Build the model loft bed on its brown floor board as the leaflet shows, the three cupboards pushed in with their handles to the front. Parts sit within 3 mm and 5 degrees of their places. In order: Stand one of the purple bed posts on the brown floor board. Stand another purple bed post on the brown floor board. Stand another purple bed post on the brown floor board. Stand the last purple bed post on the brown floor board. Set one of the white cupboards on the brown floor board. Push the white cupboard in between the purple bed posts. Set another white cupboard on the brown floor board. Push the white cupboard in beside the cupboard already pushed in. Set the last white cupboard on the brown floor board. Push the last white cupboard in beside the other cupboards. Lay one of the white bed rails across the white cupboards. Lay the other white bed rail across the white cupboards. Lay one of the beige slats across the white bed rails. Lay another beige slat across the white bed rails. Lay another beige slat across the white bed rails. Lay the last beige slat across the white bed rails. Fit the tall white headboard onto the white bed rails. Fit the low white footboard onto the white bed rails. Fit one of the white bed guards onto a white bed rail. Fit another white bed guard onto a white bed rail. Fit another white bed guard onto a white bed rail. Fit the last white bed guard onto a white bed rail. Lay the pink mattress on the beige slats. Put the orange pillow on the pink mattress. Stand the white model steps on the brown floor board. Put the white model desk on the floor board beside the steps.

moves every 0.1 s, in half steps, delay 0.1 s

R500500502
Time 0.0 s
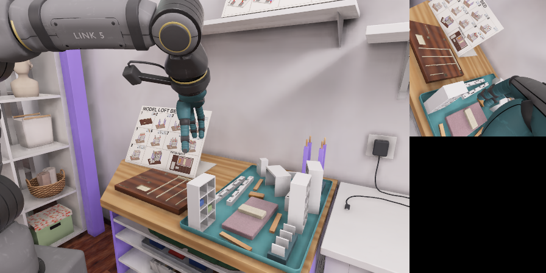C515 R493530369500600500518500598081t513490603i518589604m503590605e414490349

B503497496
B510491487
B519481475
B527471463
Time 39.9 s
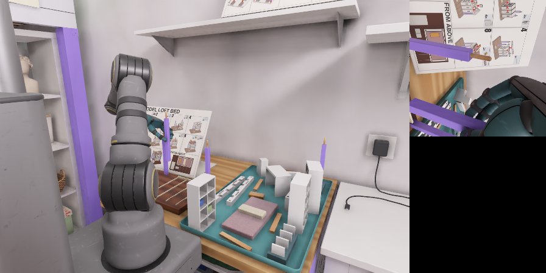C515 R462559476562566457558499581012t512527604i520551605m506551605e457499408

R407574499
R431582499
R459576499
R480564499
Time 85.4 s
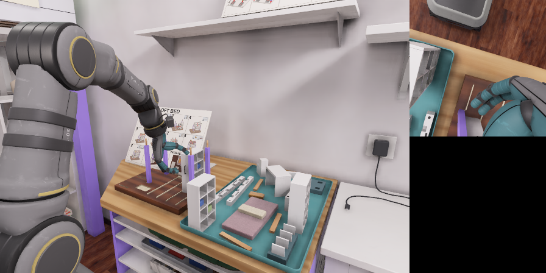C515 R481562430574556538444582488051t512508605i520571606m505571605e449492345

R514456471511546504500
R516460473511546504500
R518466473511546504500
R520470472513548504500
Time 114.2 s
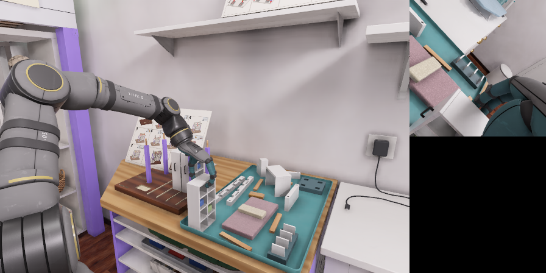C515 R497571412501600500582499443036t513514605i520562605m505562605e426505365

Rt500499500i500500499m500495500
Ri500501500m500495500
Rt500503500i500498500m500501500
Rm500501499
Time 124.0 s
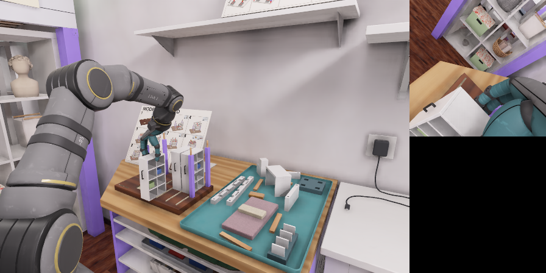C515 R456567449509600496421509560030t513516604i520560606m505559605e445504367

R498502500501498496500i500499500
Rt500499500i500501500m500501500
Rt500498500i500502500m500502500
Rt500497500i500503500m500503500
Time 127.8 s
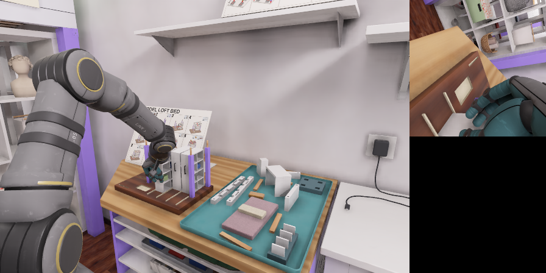C515 R461587453525590535418500557013t513527605i520552605m505552606e445502364

R531500542
R523498531
R515498520
R505498505
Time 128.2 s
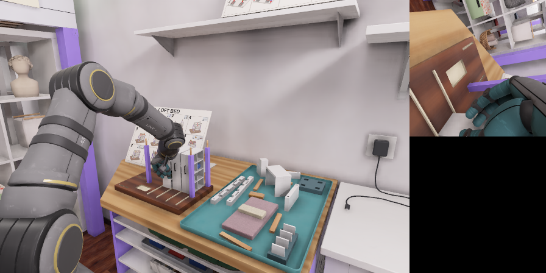C515 R465587459525590535418500557013t513527605i520552605m505552606e446506368

R497498494
R494498491
hold
hold
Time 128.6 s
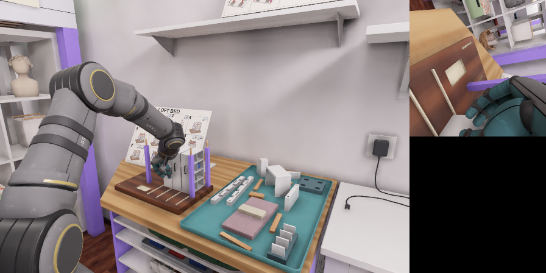C515 R465587458525590536418500557013t513527605i520552605m505552606e446505367

hold
R497480494
R494456489e484480478
R494426487
R496406490
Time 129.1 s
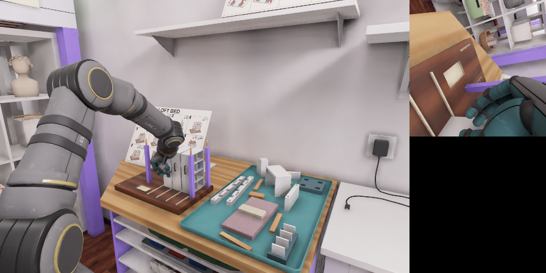C515 R464583457525590536418500557013t513527605i520552605m505552606e444502365

R499394496
R502392498
R502404498
R502422498
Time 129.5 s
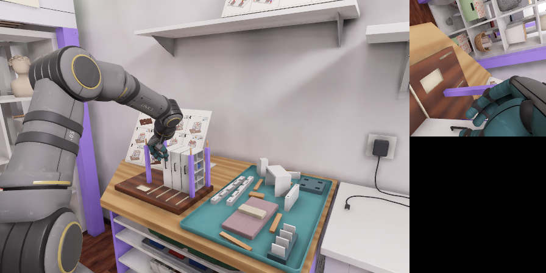C515 R463565456525590536418500557013t513527605i520552605m505552606e443498359

R502452500
hold
hold
hold
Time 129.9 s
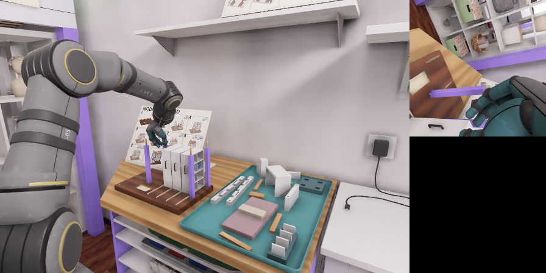C515 R463557456525590536418500557013t513527605i520552605m505552606e443497357

hold
B503501500
B513503500
B527505500
R503502506500500500500 B541508500
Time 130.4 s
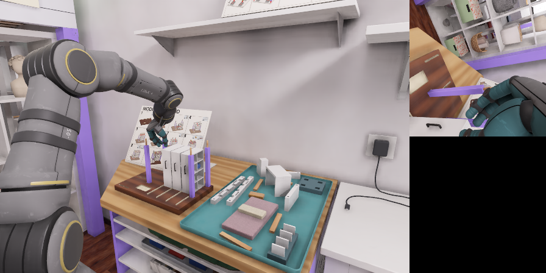C515 R464557457525590536418500557013t513527605i520552605m505552606e444497359

B552511500
B559512500
B561512500
B560512500
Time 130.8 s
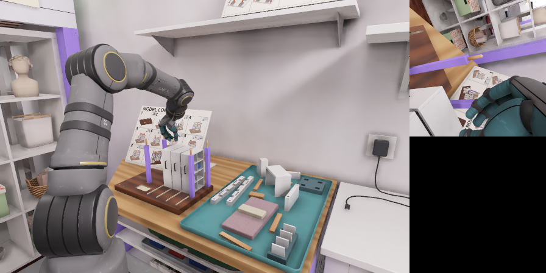C515 R473557480525590536418500557013t513527605i520552605m505552606e454497384

B555512500
B546510500
B534507500
B520504500
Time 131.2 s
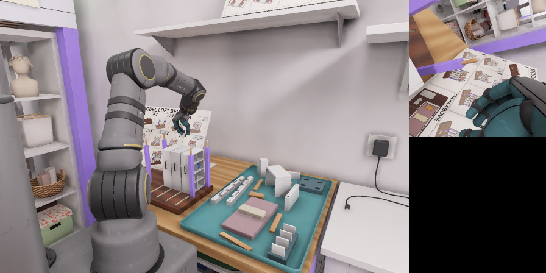C515 R481558501525590536418500557013t513527605i520552605m505552606e462497403

hold
hold
hold
hold
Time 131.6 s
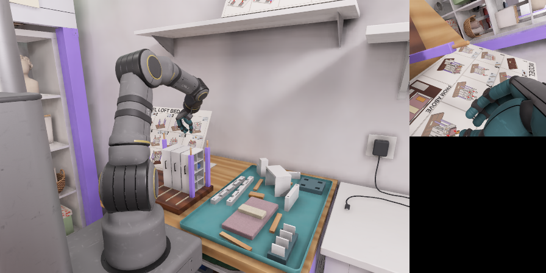C515 R483557504525590536418500557013t513527605i520552605m505552606e462497405

hold
hold
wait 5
R513496492500508500500t500495500i500505500m500505500
R523492482498518502500t500494500i500506500m500506500
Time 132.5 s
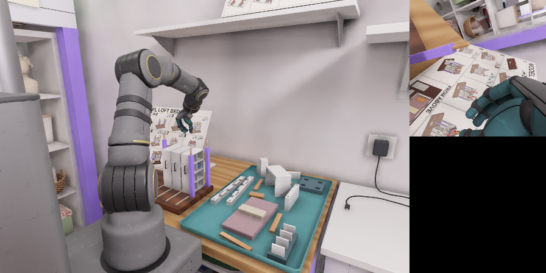C515 R483557504525590536418500557014t513526605i520552605m505553606e462497404

R538486470498532502500
R547482462498540502500m500502500
R552480459498544502500
R554482459496546503500
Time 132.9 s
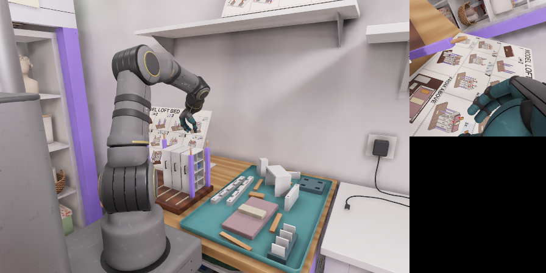C515 R488555499529590531427500569024t513521605i520558605m505558606e462495400

R554484461496548503500
R553484463496548503500
R549484464498548502500
R547486466498548502500
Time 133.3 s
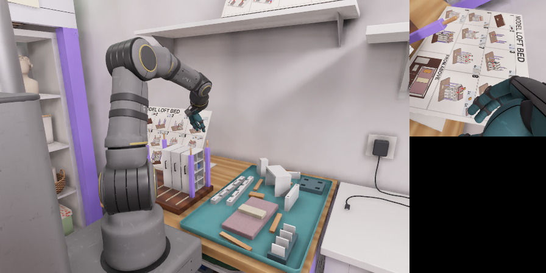C515 R498552491535592519452500588025t513521605i520558605m505558606e462492392

R544488469499548504500
R542490471497548505500
R538490474499548504500
R537492476498548502500
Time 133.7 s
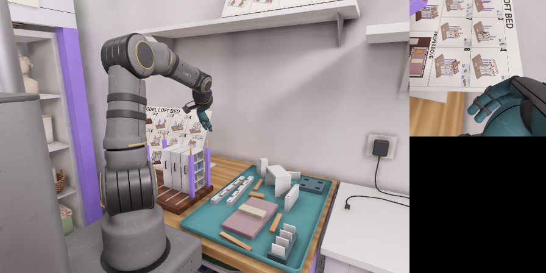C515 R505550486537593508478500598025t513521605i520558605m505558606e461490389

R533496476498548502500
R531496479499548504500e479502507
R529498481499548504500
R528498483501548504500
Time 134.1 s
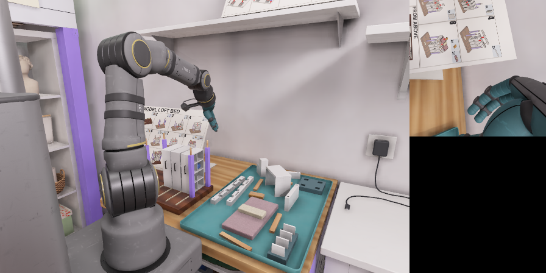C515 R511550481536593497507501600025t513521605i520558605m505558606e458491389

R526498484501548504500
R526498484501548504500
R526498484501548504500
R528500483500548502500
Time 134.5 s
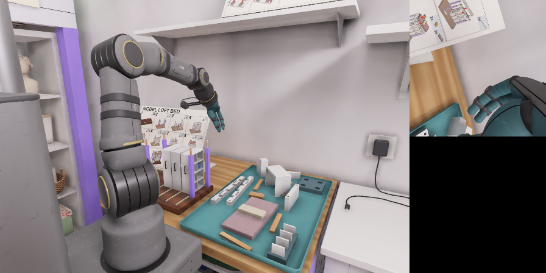C515 R515549478531594488534501594025t513521605i520558605m505558606e454492393

R528500483500548502500
R528500483501548504500
R526500484501548504500
R528500483501548504500
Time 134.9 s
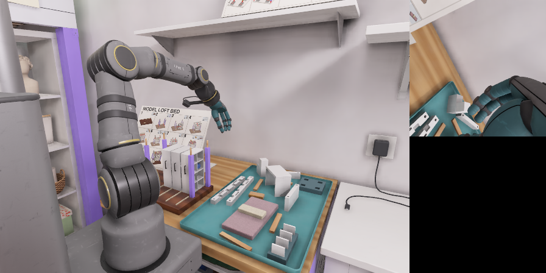C515 R519550475524595480559502580025t513521605i520558605m505558606e449495399

R527500481500548502500
R527500481503548504500
R527502481502548502500
R525504482503548504500
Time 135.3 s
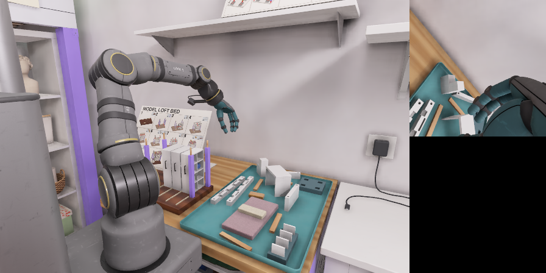C515 R523550472517595475577503563025t513521605i520558605m505558606e447499404

R526510484502548502500
R526516484502548502500
R524524484502546502500
R522530484504546501500
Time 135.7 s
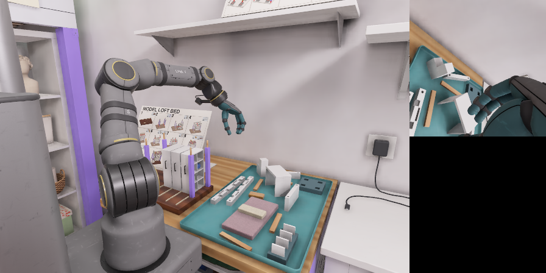C515 R527552469507596473593503536025t513521605i520558605m505558606e447505413

R520538487504546501500
R518544487504548501500e507544543
R518554487504548501500
R516562487504548501500
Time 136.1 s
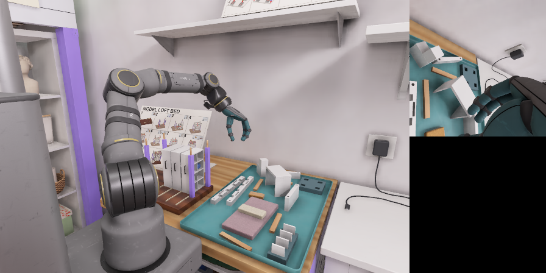C515 R530558467499597475600503509025t513521605i520558605m505558606e449512420

R516570489504548501500
R515576490504548501500
R513582490504548501500
R511586490504546499500
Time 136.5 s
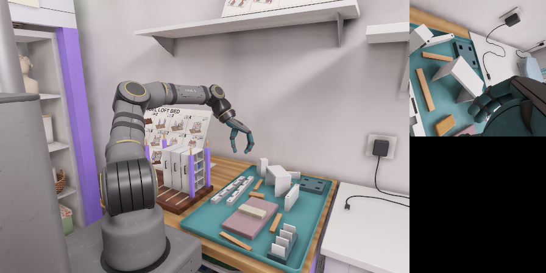C515 R532570465491597479598504480025t513521605i520558605m505558606e452520426

R511588492504546499500
R511586492502542500500
R509562492502530502500
R505534495
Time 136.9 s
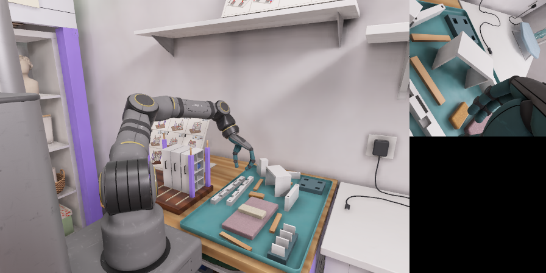C515 R533583464487598483590504458025t513521605i520558605m505558606e455527430

hold
hold
hold
R502522500500502500500
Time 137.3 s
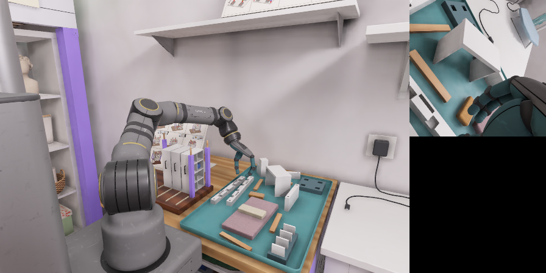C515 R534588464485598484587505452025t513521605i520558605m505558606e457529432

R502542500500506500500
R502542500
R502524498
hold
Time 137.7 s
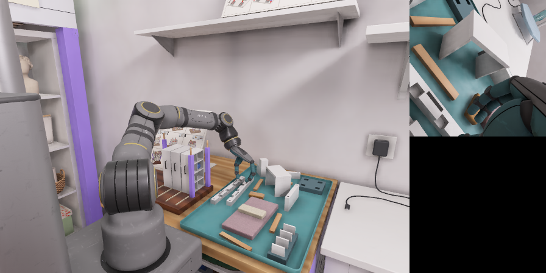C515 R534594464485598485586505449025t513521605i520558605m505558606e457532433

hold
hold
R502514500502500500500
R502530500
R502542500
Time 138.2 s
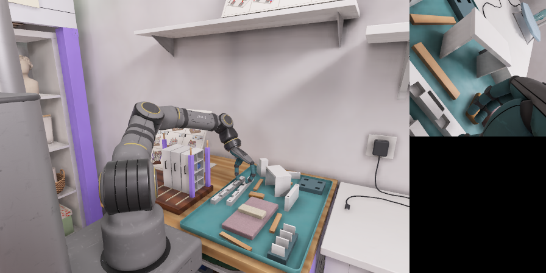C515 R534594463485598485586505449025t513521605i520558605m505558606e457532433

R502542500
R500530500
hold
hold
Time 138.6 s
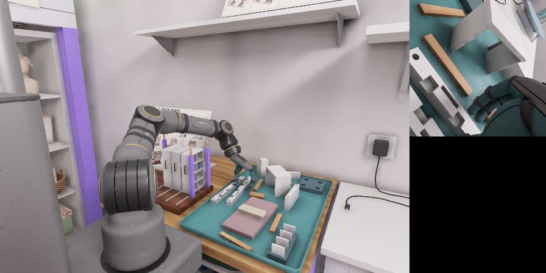C515 R534602464485598485586505449025t513521605i520558605m505558606e458535434

Rt500504500i500498500m500497500
Rt500506500i500496500m500494500
hold
Rt500505500i500496500m500494500
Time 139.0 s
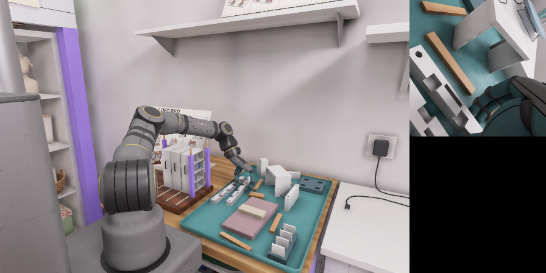C515 R534602464485598485586505449020t513524605i520557605m505556606e458535434

Rt500500499i500496500m500499499
Ri500496500
Rt500503499i500501500m500497499
Rt500508498i500500499m500496499
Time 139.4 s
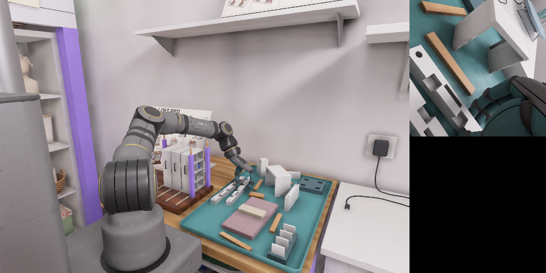C515 R534602464485598485586505449016t513524604i520553605m506553605e458535434

Rt500508499
Ri500498500
Rt500505499m499496499
hold
